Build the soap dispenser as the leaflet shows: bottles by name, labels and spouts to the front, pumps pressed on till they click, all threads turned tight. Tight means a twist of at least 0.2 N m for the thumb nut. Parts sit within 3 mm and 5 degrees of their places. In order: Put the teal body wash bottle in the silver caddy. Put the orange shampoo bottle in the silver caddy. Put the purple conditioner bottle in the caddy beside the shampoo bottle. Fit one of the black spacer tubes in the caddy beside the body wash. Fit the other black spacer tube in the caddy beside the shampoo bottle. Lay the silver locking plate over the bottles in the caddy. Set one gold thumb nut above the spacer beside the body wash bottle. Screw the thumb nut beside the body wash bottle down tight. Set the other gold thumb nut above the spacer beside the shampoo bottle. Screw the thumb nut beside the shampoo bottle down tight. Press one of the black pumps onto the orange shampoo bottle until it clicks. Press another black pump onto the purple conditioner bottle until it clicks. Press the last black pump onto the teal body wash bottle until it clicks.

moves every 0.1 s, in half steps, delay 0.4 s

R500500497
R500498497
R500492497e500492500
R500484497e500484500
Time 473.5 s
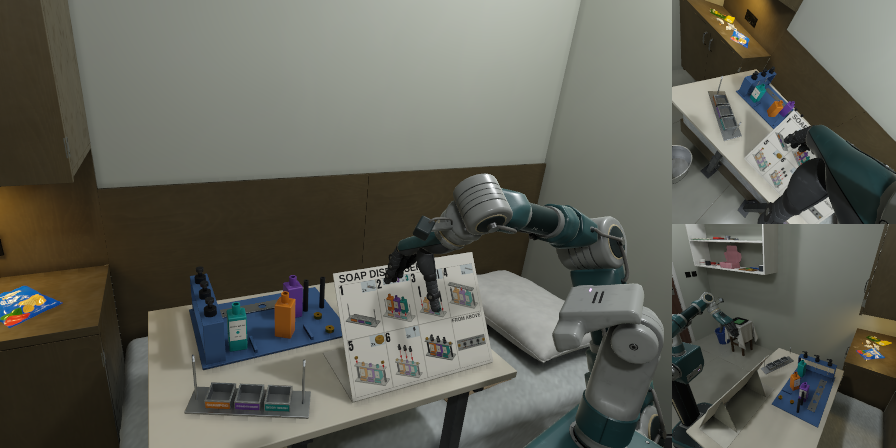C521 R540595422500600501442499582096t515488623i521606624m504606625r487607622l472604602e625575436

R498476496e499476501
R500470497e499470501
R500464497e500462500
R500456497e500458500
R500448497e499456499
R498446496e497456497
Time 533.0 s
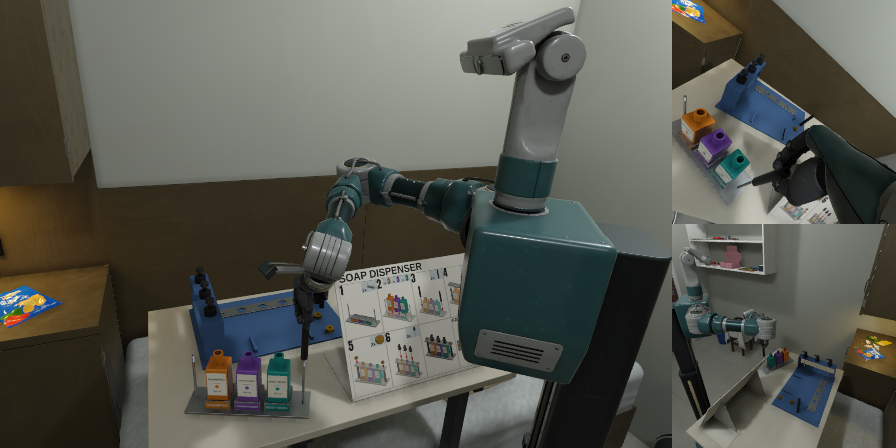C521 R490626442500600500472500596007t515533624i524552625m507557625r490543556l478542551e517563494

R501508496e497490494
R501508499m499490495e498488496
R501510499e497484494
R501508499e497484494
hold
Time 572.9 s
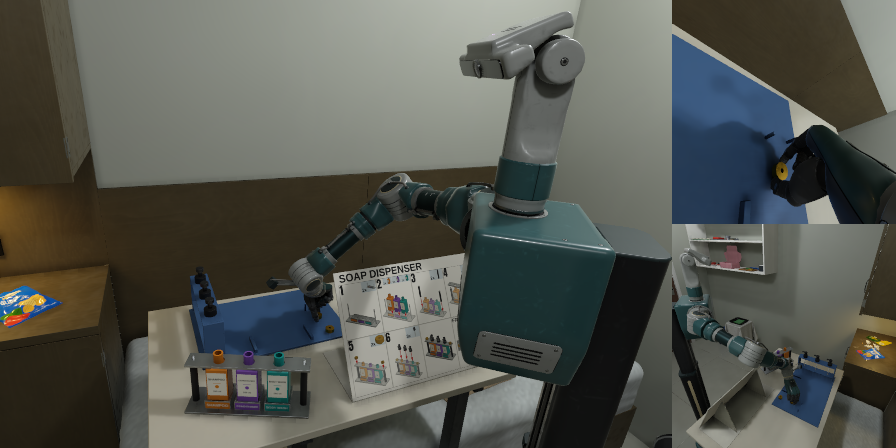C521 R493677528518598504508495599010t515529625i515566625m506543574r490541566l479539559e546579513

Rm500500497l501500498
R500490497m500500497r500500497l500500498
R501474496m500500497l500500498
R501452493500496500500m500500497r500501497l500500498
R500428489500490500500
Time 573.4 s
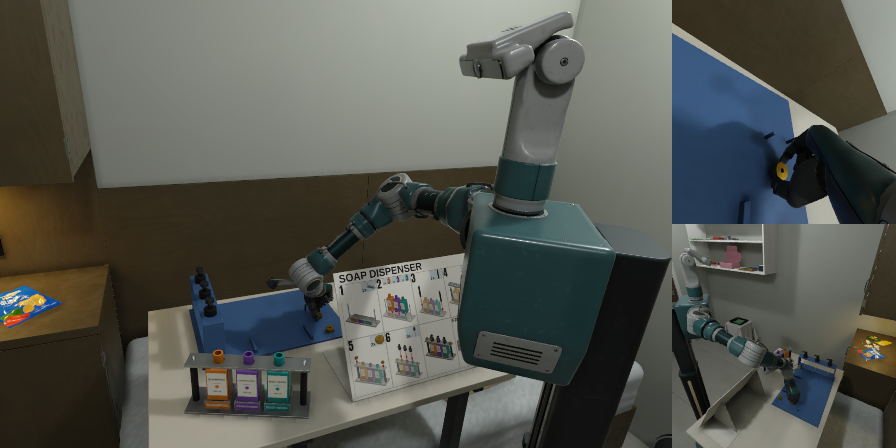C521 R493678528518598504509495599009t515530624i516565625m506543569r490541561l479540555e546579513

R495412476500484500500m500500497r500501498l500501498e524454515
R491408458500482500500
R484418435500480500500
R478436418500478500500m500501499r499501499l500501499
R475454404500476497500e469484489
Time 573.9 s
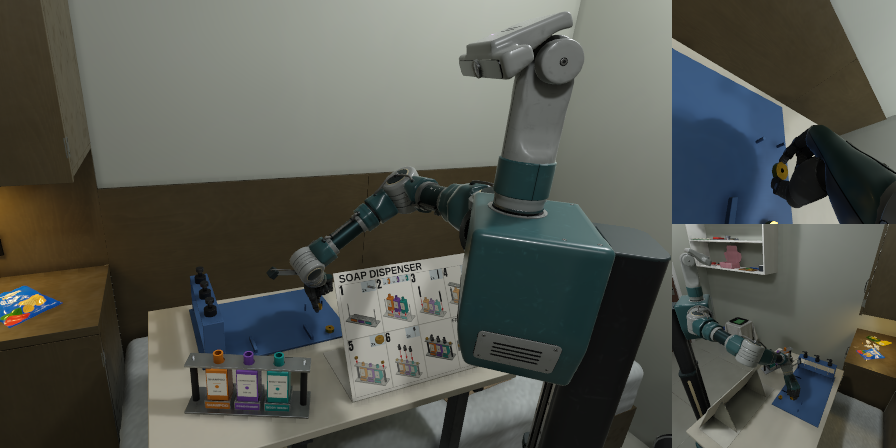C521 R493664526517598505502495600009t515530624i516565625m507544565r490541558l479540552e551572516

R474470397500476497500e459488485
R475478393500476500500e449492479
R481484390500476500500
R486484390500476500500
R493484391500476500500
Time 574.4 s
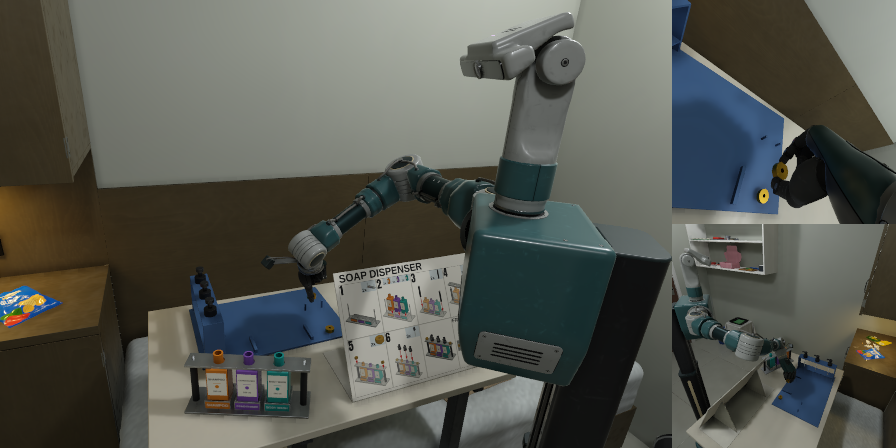C521 R487649506516598508483494598010t515530624i516565625m507544563r490542556l478542551e547566515

R500484390500476500500e450500471
R506484390499476499500e448500467
R512484389499476499500e447500463
R516484391500478500500e444500457
R519484391500478500500e441502449
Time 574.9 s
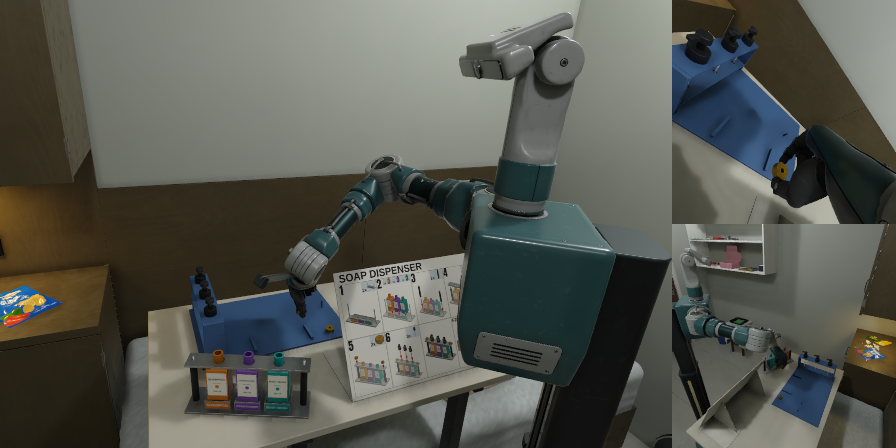C521 R484645479514598512462494592010t515530624i516565625m507544563r490542556l478542551e534566508

R519484391500480500500e434484439
R519494405499482499500e441486438
R514512430500486500500
R509520462500492500500
R505514486
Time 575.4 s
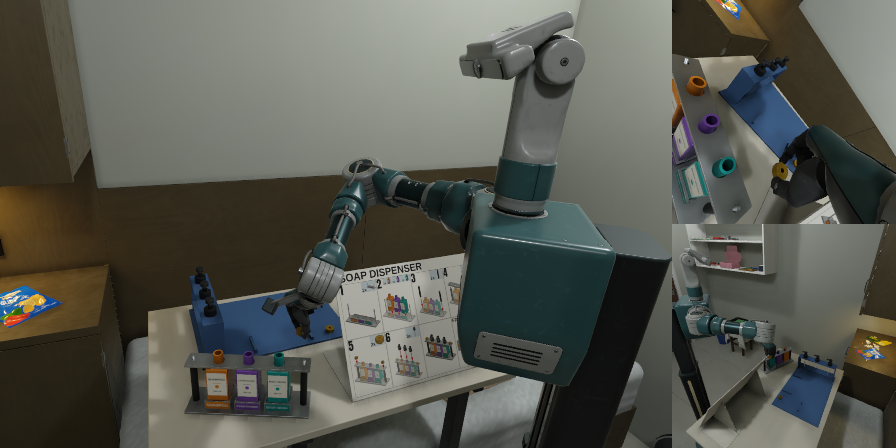C521 R488642451511598515445494583010t515530624i516565625m507544563r490542556l478542551e518565495

hold
hold
R501498496
hold
hold
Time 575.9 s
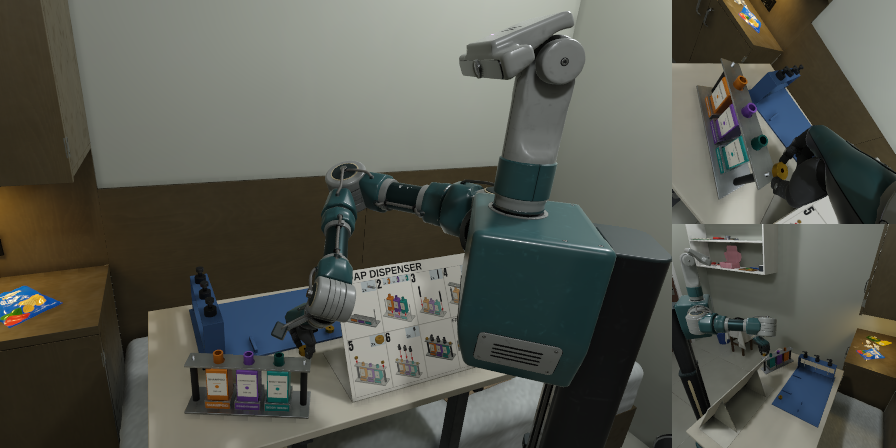C521 R489644442511598516439494579010t515530624i516565625m507544563r490542556l478542551e512567488

hold
R500500497
R500502497499500501500
R501504496
R501506496
R501506496
R500508497
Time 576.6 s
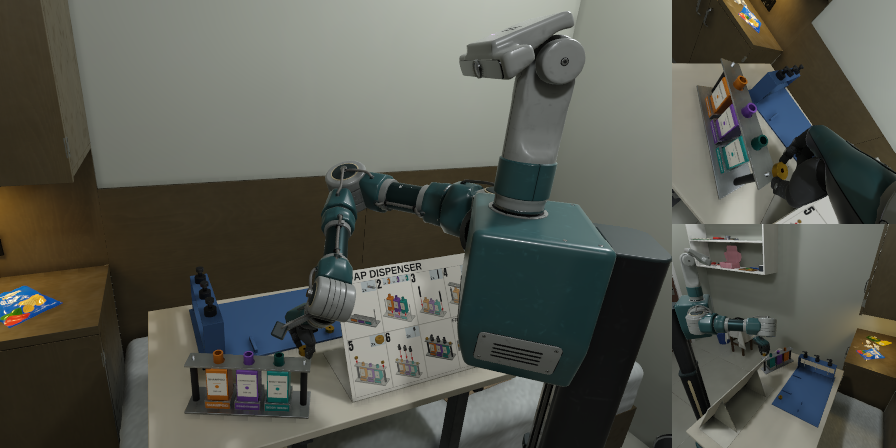C521 R489644442510598515439494579010t515530624i516565625m507544563r490542556l478542551e512567488

R500510497
R503510497
R503510497
R503510497
R500510497
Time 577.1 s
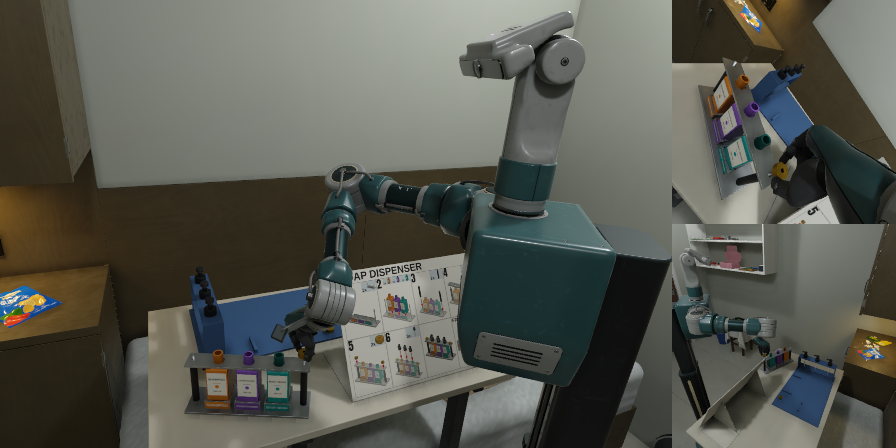C521 R489647441510598515439494579010t515530624i516565625m507544563r490542556l478542551e512568488

R500510497
R501498499
hold
hold
hold
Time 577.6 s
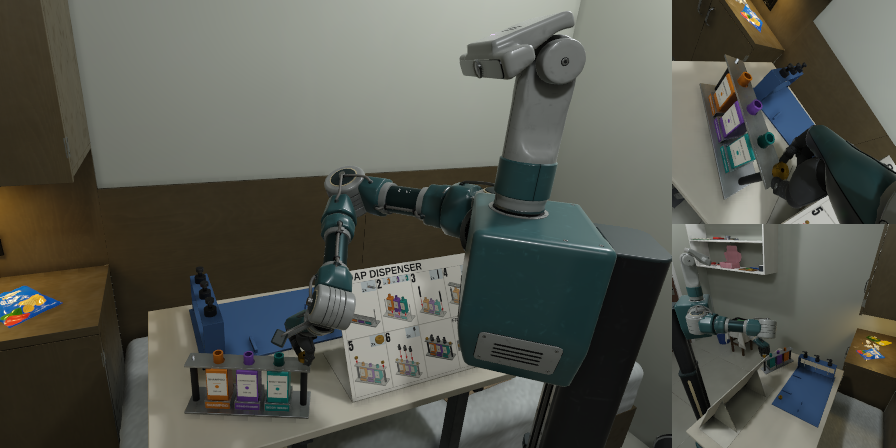C521 R489649441510598515439494579010t515530624i516565625m507544563r490542556l478542551e512570487

hold
hold
R503492497t501507498i500492498m500501500r500501499
R503488497t501504499i500495499m500500501r500501500
Rm500500502r500500501l501500501
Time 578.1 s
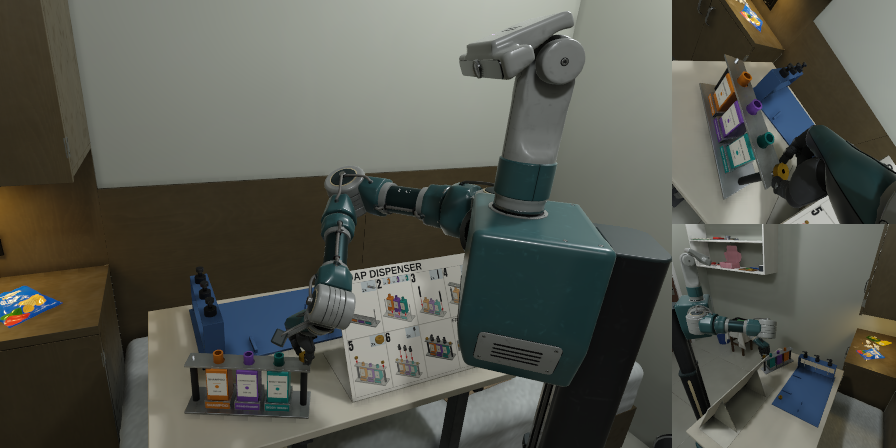C521 R489648441510598515439494579009t515531624i516565625m507544563r490542556l478542551e512570488

R500496497r500499502l501499502
Rm500500502
hold
hold
R501502499499500499500
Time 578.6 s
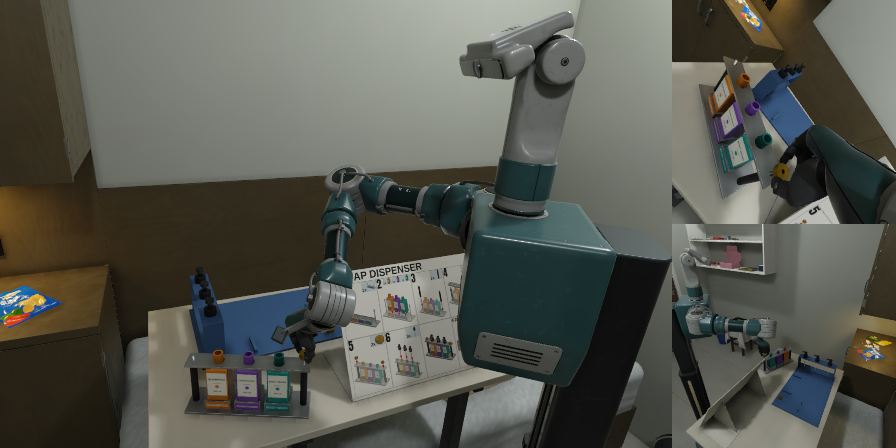C521 R489647441510598515439494579010t516531624i515565625m507545564r490542557l478541552e512569488

R500504500
R500508500499500501500
R500510500
R501512499
R501512499
R501512499
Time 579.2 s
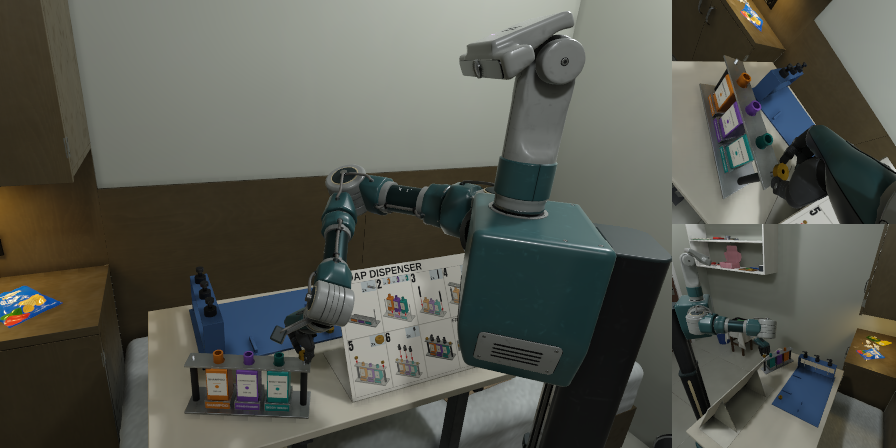C521 R489648442510599514439495579010t516530624i515565625m507544565r490542558l479541553e512569488

R501510499
R501498499t500506499i501494499
Rt500507499i501493499
Rm500500499r500501499l500501499
Rt499508498
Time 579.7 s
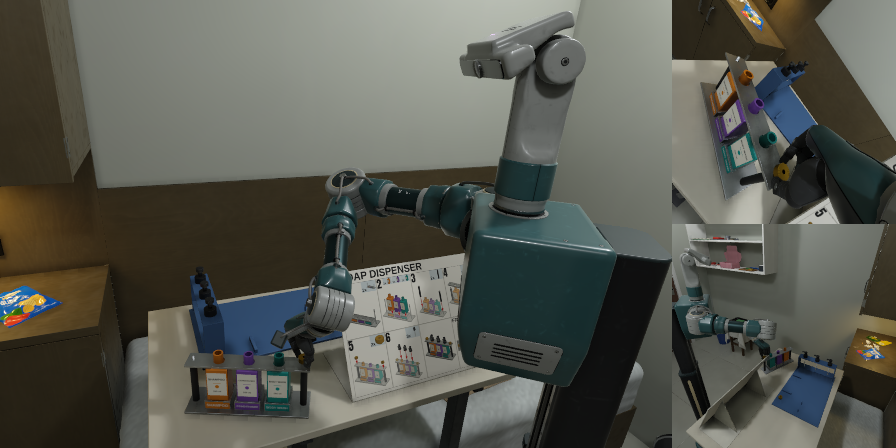C521 R489650442510599514439495579009t516530624i515565625m507544565r490542558l479541553e512571488

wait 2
Rt499506499i500495499
Rt500502500i500498500
Rt500499500i500501500
Rt500499500i500501500
Rt500498500i500502500
Rt500498500i500503500
Rt499494500i500506500m500500502r500499501l500499501
Rt499492500i500507500m500499505r500498504l501498503
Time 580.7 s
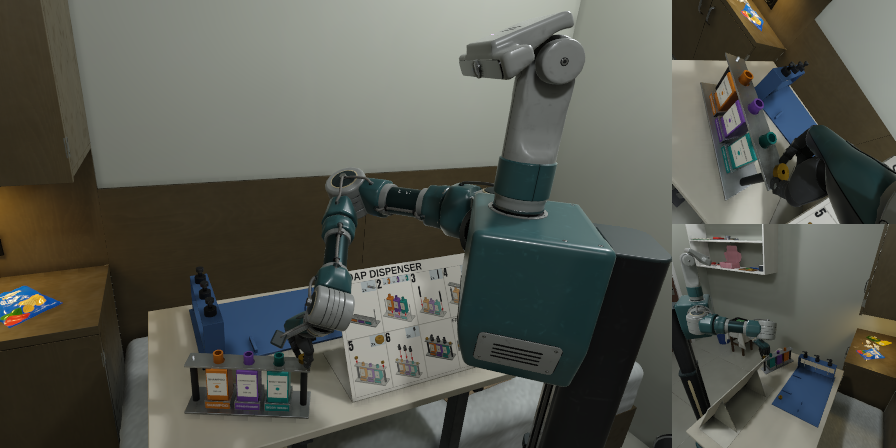C521 R489650442510599514439495579012t516528625i516566626m507544564r490543557l478542552e513571489

Rm500500506r500500504l500499502
Rm500500506r500499503l501498503
Rm500500505r500500502l500499505
Rr500500502
Rr500500502
Rr500500502
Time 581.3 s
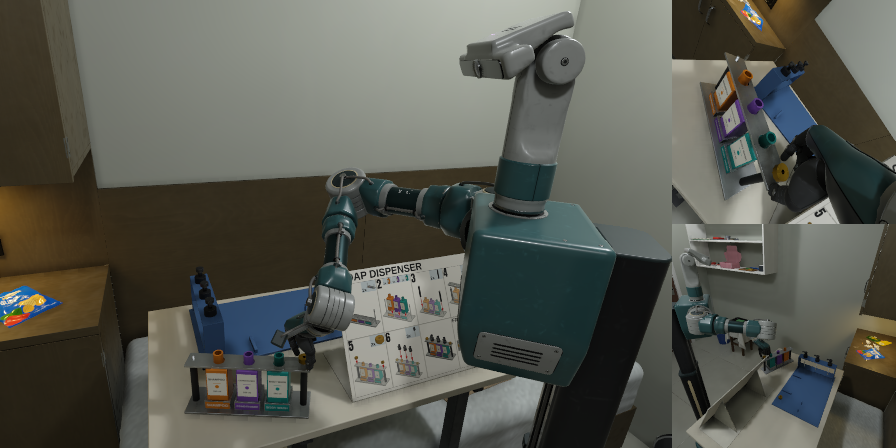C521 R489650442510599514439495579023t515520625i516573626m507544570r490542561l478540554e513571489

Rr500500502l501500501
Rr500500502
hold
Rr500499501
R504500498494500506500
R504500498490498513500
R507500501488498519500
